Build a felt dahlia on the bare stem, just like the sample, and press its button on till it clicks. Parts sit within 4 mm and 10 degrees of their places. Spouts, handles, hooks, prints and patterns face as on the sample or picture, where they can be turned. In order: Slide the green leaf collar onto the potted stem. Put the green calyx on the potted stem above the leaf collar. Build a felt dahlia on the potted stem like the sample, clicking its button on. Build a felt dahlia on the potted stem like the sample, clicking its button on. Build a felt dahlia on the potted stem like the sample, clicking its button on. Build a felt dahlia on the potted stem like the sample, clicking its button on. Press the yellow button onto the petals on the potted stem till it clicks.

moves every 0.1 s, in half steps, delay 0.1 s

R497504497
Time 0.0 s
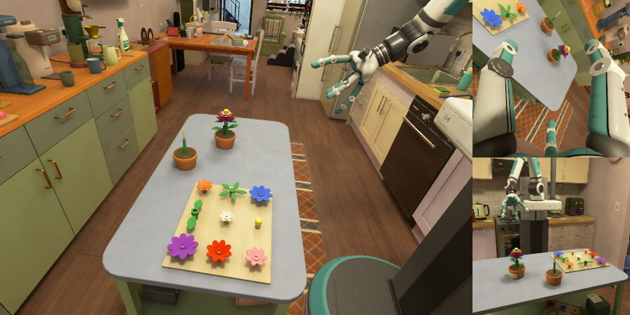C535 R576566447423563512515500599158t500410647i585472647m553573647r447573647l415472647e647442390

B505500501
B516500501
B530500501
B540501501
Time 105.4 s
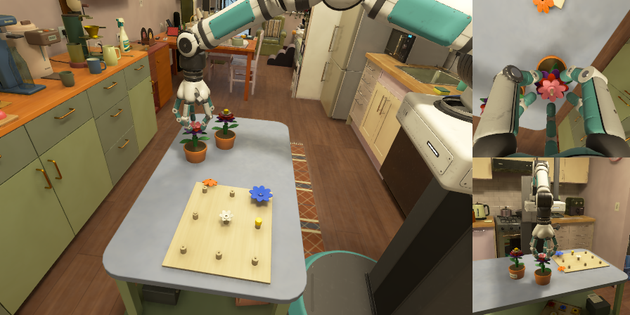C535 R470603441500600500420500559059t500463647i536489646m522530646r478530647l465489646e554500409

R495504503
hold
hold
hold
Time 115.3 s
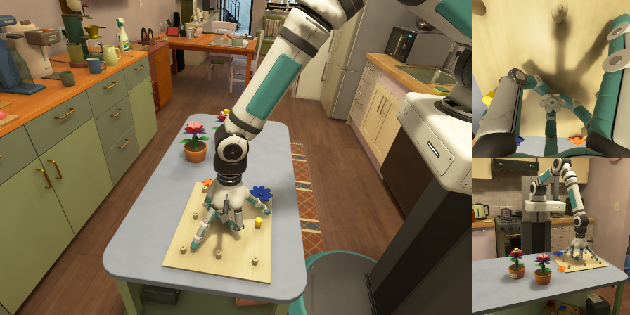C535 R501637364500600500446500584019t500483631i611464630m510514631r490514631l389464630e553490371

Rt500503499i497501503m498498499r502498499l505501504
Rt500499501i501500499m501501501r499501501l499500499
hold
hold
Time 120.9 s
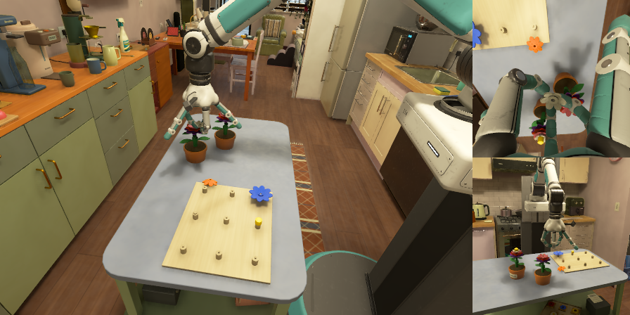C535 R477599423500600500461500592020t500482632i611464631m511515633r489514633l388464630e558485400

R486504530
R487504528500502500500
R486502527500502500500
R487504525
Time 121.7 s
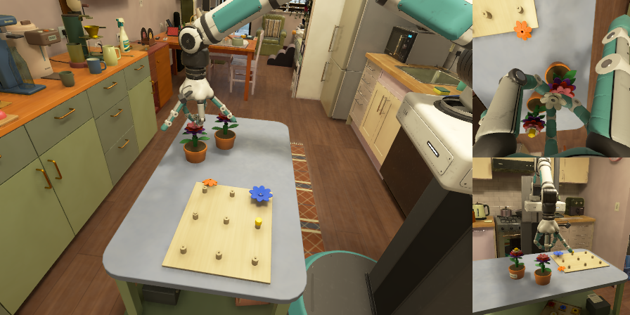C535 R473599435500600500464500593020t500482632i611464631m511515633r489514633l388464630e556493406

R488502518500502500500
R490504518500502500500
R490504518
R490504515
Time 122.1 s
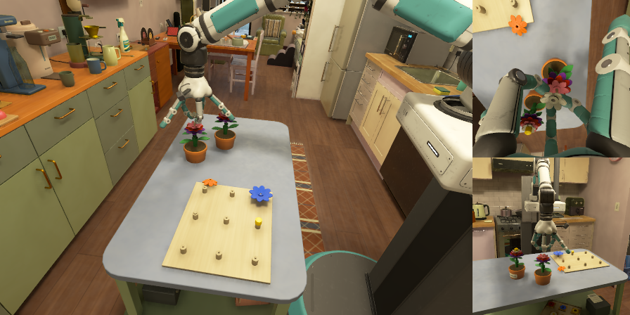C535 R471599439500600500465500594020t500482632i611464631m511515633r489514633l388464630e555496408

R491504514500502500500
R493504512
R491504511
R494504508
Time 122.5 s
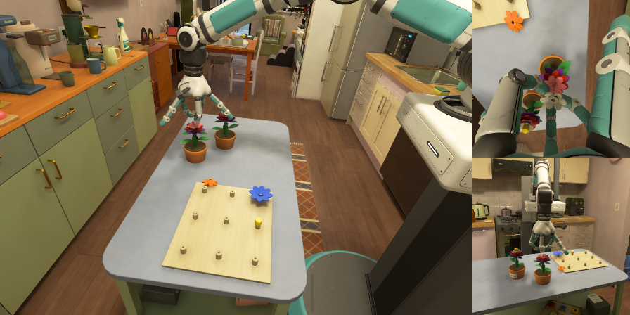C535 R470599441500600500466500594020t500482632i611464631m511515633r489514633l388464630e555497409

R495504506
hold
R495502503
hold
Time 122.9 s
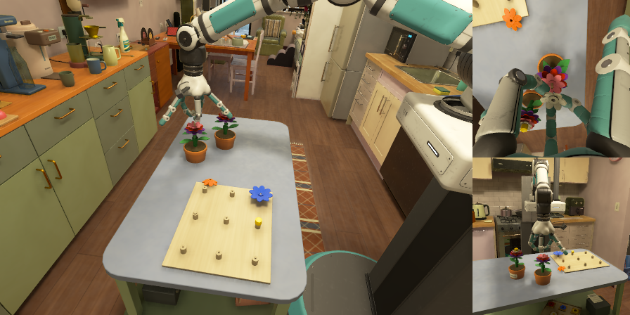C535 R470599442500600500466500594020t500482632i611464631m511515633r489514633l388464630e555498409

hold
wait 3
R494506501
hold
R495504503
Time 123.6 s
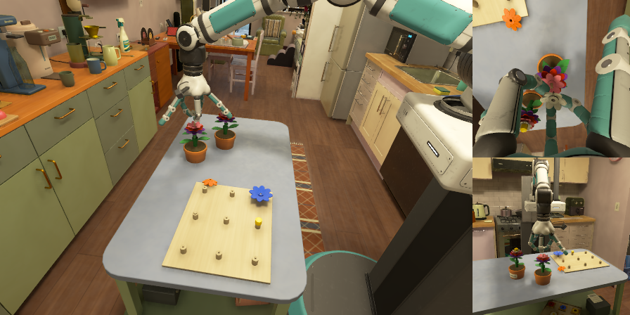C535 R470599442500600500466500594020t500482632i611464631m511515633r489514633l388464630e555498409

hold
hold
hold
R497508500
R497510500500498500500
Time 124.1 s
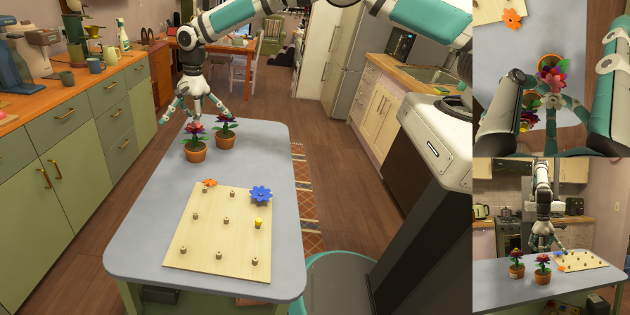C535 R470599442500600500466500594020t500482632i611464631m511515633r489514633l388464630e554499409

R497514500500494500500
R499518502500492500500
R500520500500492500500
R500520500500492500500
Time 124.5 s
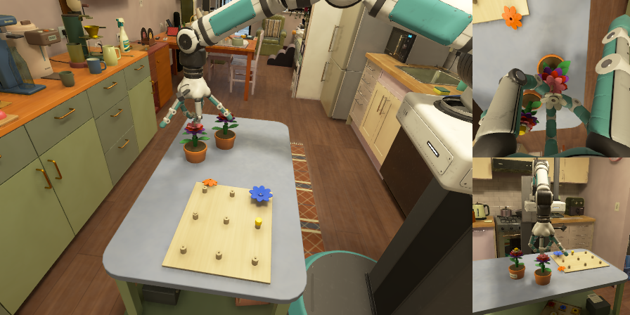C535 R470601442500600500463500593020t500482632i611464631m511515633r489514633l388464630e554499409

R498518499
R497516500500496500500
R496514505
R496512507
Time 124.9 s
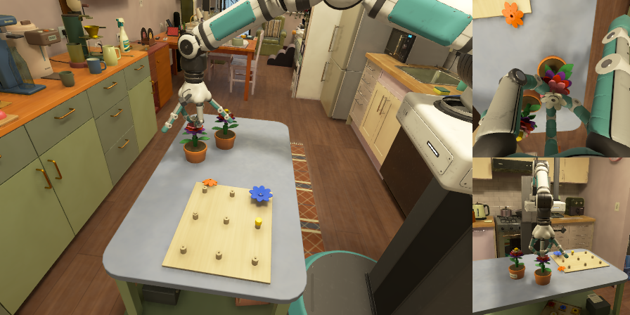C535 R471605441500600500458500591020t500482632i611464631m511515633r489514633l388464630e554500409

R496508507
R498508506
R496508505
R496508502
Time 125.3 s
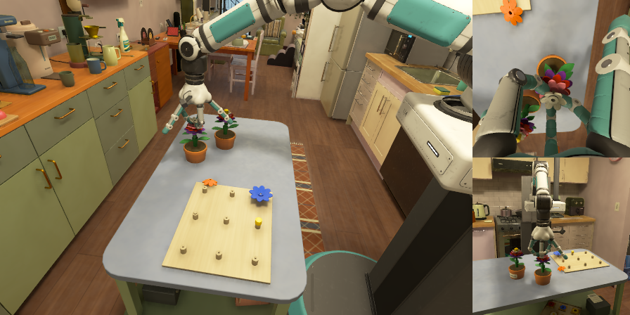C535 R471606442500600500458500591020t500482632i611464631m511515633r489514633l388464630e554501410

hold
hold
hold
R496504502t500496500m502503500r498503500
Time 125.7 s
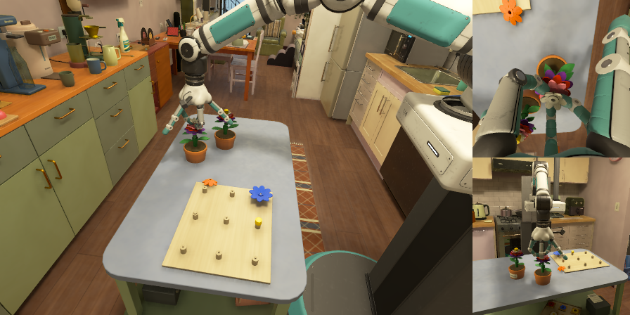C535 R471606442500600500458500591020t500482632i611464631m511515633r489514633l388464630e554501410

Rt500493500m504506500r496506500
Rt500490500m506508500r494508500
Rt500490500m506509500r494509500
hold
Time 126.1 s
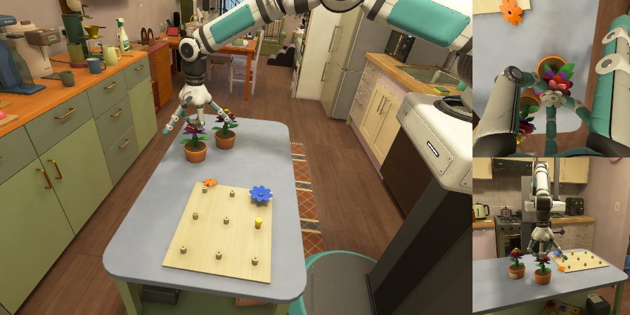C535 R471606442500600500458500591032t500476633i611464631m514519632r486519632l388464630e554501410

hold
R494504501
R493504499
hold
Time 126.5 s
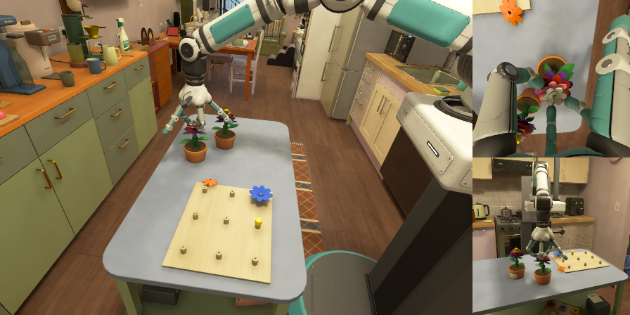C535 R471606442500600500458500591046t500469632i611464631m518525632r482525632l388464630e554501410

R492504501
hold
hold
hold
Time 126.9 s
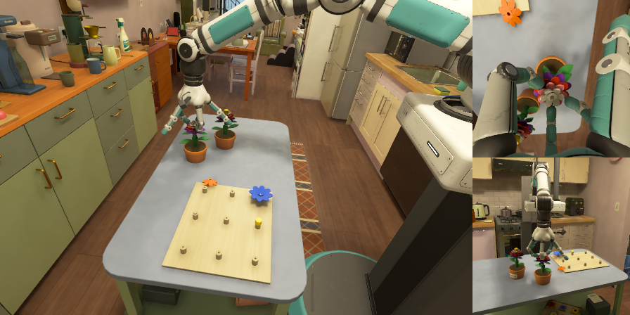C535 R470606442500600500458500591047t500469632i611464631m518526633r482526633l388464630e553502409

R494502501
R494496501
R496488502
R497480503
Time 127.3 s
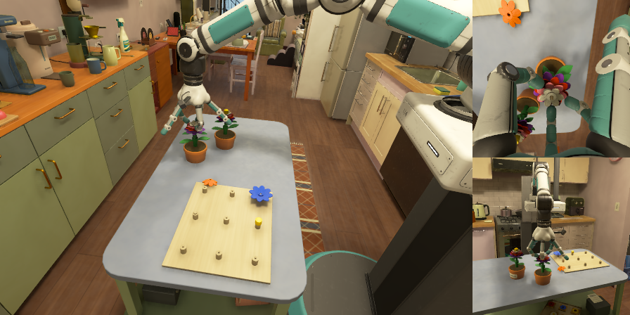C535 R470605441500600500458500591047t500469632i611464631m518526633r482526633l388464630e554501409

R497474503
R495472503
R495478503
R496490502
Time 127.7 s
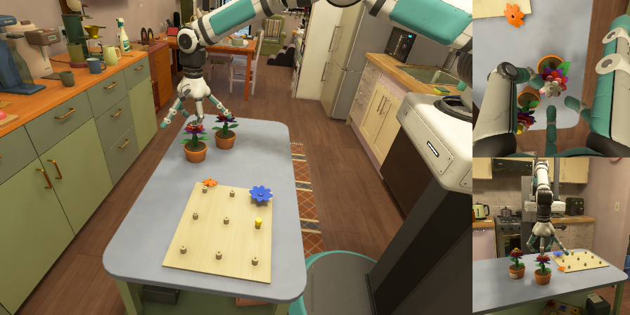C535 R470600441500600500458500591047t500469632i611464631m518526633r482526633l388464630e555498409

R496498502
hold
hold
R501504496t500501500i502499498m499498500r501498500
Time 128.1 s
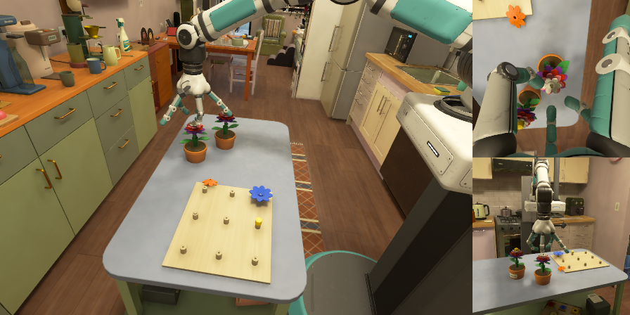C535 R470598441500600500458500591047t500469632i611464631m518526633r482526633l388464630e555497409

R505504488500500503500t500504500m497496500r503496500
R512502476501500506500t500507500m495493500r505493500
R522504467501500508500t500509500m497496500r503496500
R531504456501500511500t500506500m497496500r503496500
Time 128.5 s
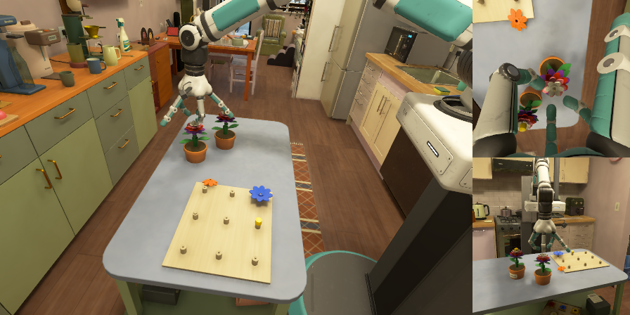C535 R472598437497600501459498591036t500474633i613463629m515521633r485521633l388464630e558489406

R537504445503500513500t500501499m499499499r501499499
R542502433503500513500t500502498i498501501m498497498r502497498l502501502
R547504427501500511500t500501500i500500499m499498500r501498500l499500499
R552504424501500511500t500502500i499500500m499498500r501498500l501500500
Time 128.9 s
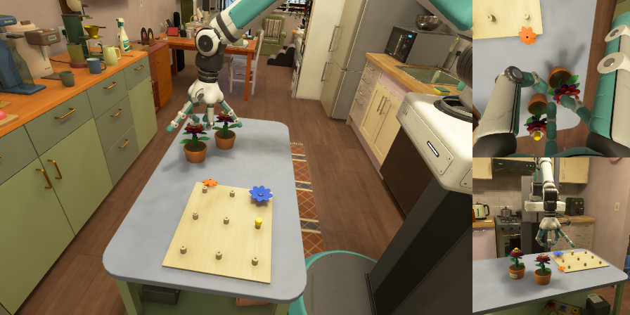C535 R479598426488599503459493591030t500478632i612464630m513519632r487519632l388464630e563478401

R555504421500500510500t500503499i499500500m498497499r502497499l505501504
R557508415499500507500t500499500i504499496m500500501r500500501l499499499
R558514413500500503500t500499501m500500501r500500501l498499499
R558522413
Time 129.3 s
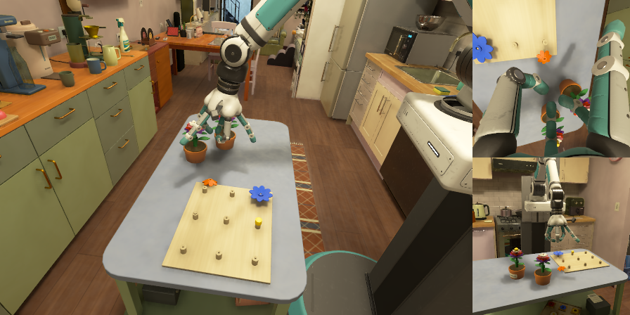C535 R491598408480598503460489591024t500480631i607465635m512516632r488516631l390464632e571466392

R557530412498500496500i505498495l499500499
R555536414498500493500
R553540417498500490500i502499498
R551544423497500487500
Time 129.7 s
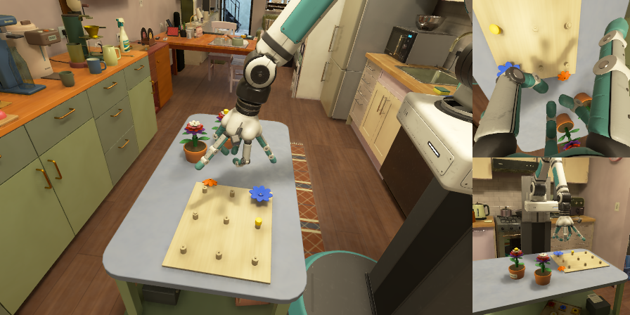C535 R504603388482598504460489591026t500479632i609465633m512517633r488517633l388464630e574462383

R546546429496500486500
R542544436497500485500
R537542442497500485500
R531538450497500487500
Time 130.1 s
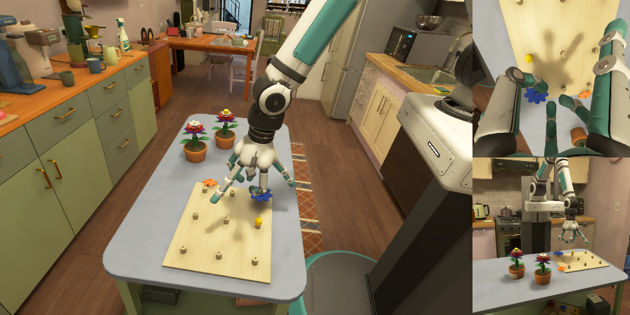C535 R516614370493600502459495591026t500479632i608465634m512517633r488517633l387463629e570466373

R525532461498500490500
R516524474496500492500
R510516485
R504510495
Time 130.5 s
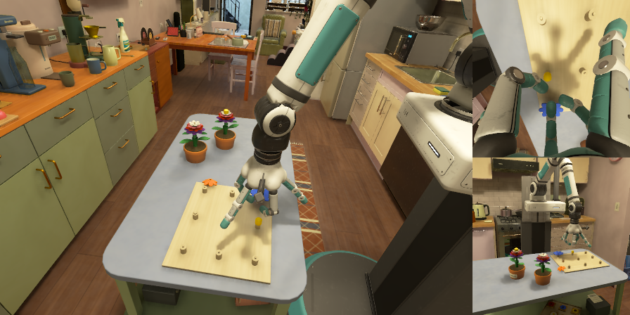C535 R521619362500600500459499591026t500479632i608465634m512517633r488517633l387463629e567469369

R500504500
hold
hold
hold
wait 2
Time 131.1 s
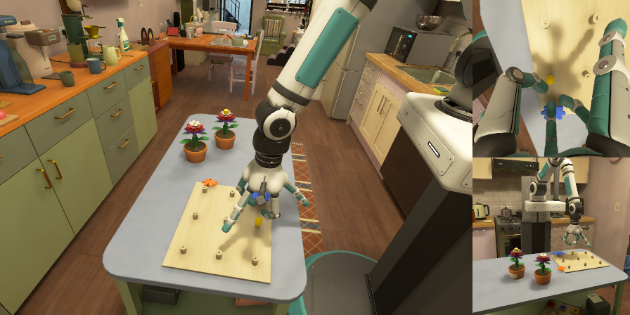C535 R522620361500600500459500591026t500479632i608465634m512517633r488517633l387463629e567469369

R499502502
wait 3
R497508503
R499514504500498497500
R500522503
R499528502500500500500
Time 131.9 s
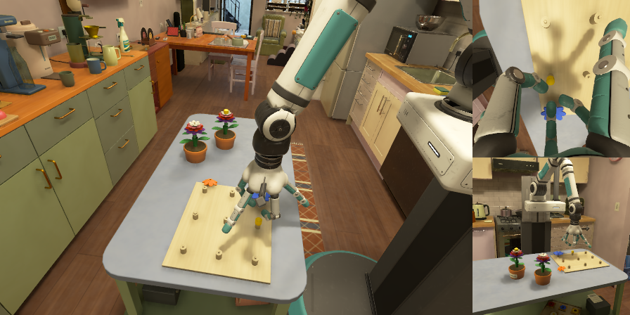C535 R522621361501600500458500591026t500479632i608465634m512517633r488517633l387463629e566471369

R499532502
R499534502
R499534502
R500530500
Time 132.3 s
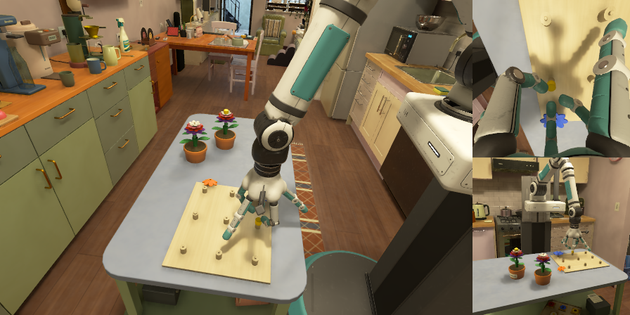C535 R522628361500600500458500591026t500479632i608465634m512517633r488517633l387463629e562476368

R502522501
R499516502
R497510503
hold
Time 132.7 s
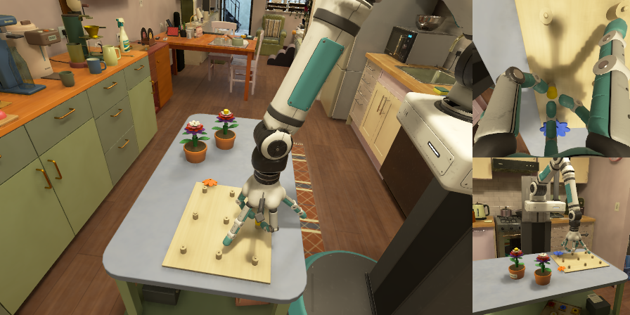C535 R523632361500600500458500591026t500479632i608465634m512517633r488517633l387463629e561478368

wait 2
Rt500503500i505499495m498497500r502497500
Rt500505500m497496500r503496500
Rt500505500m497496500r503496500
Rt500505500i504498496m497496500r503496500
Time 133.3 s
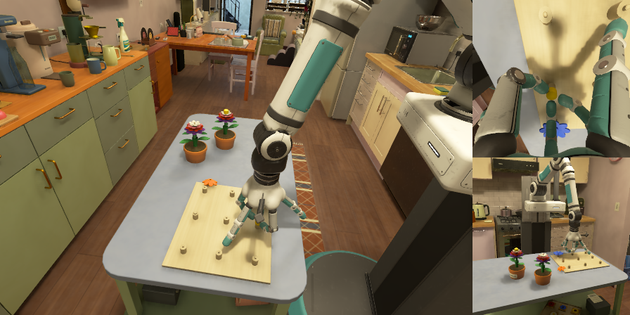C535 R522632361500600500458500591020t500482633i609465633m510514633r490514633l387463629e561478368

Rt500505500m497496500r503496500
Rt500505500m498498500r503496500
Rt500504496i503499498m497496496r503496496l502500502
Rt500508492i499500501m495492492r505493492l505501504
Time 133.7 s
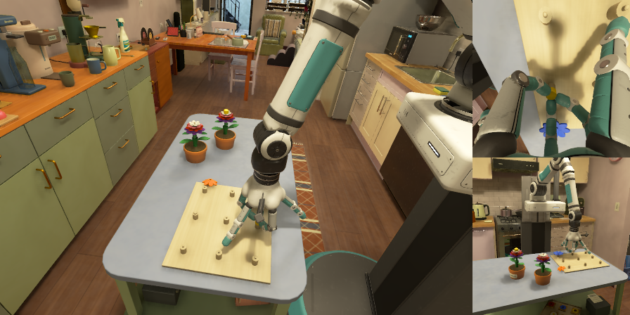C535 R522632361500600500458500591014t500485633i610464632m509512634r491512634l387463629e561478368

Rt500512489i496502504m493489489r508490489l506502505
Ri494502505m493490491r507490491l506502505
Ri494502505l506502505
Ri494502505l506502505
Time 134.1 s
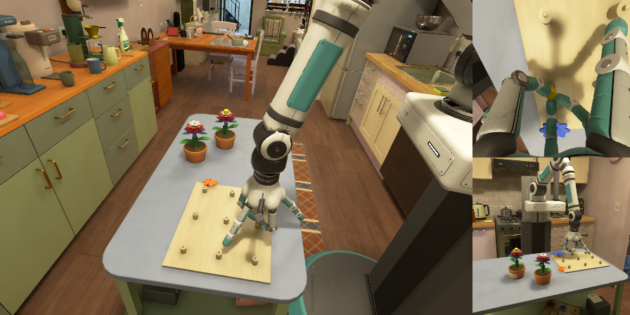C535 R522632361500600500458500591013t500486632i607465634m509511632r492511632l393465634e561478368

Ri494502505l506502504
Ri496501503l506502504
Rm493491491l506502504
R499496502l506502504
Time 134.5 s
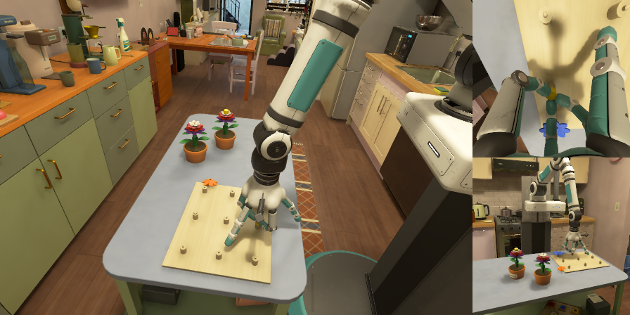C535 R522632361500600500458500591013t500486632i601467640m509511632r492511632l400467639e561478368

R499486502l507502504
R496468505
R493450512502500501500
R485432521501500506500l504502502
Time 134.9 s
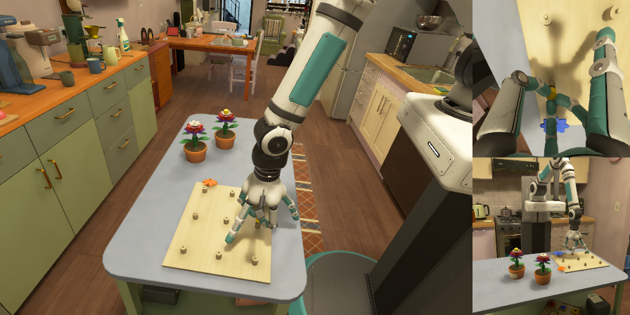C535 R522628361500600500458500591013t500486632i600467640m509511632r492511632l407469643e563475368

R479422532499500507500
R472420544501500508500
R463420555501500511500
R458428564503500513500
